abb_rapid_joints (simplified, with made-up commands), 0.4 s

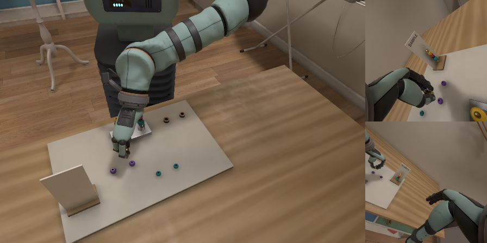R joints 94 105 -61 127 -114 86 -156, 435 -318 1135, 0 0 -100, 100 0 0, 81, tips 13 -10 103, 18 89 104, 3 90 105. L joints 103 33 -95 87 79 -63 91, 576 -27 930, 1 0 -100, -96 29 -1, 5, tips 13 -30 104, 20 -46 105, 6 -49 105. Torso joints 230. Camera 895 31 1401, -63 14 -76, 13 99 8
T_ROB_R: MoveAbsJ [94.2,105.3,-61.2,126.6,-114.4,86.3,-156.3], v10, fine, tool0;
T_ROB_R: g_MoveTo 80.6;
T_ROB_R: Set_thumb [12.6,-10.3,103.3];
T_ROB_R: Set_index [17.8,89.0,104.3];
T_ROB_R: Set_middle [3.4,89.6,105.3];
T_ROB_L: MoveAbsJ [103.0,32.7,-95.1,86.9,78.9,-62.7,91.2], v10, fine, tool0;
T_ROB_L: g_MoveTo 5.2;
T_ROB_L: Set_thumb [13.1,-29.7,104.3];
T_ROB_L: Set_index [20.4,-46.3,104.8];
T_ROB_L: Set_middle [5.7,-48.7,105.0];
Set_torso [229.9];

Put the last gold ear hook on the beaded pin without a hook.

T_ROB_R: MoveAbsJ [94.2,105.3,-61.2,126.5,-114.5,86.3,-156.2], v10, fine, tool0;
T_ROB_L: MoveAbsJ [113.7,29.5,-97.4,96.9,90.2,-82.3,124.2], v200, fine, tool0;
T_ROB_L: g_MoveTo 0.0;
T_ROB_L: Set_thumb [13.1,-33.4,103.2];
T_ROB_L: Set_index [20.0,-44.5,104.1];
T_ROB_L: Set_middle [5.5,-46.5,104.0];
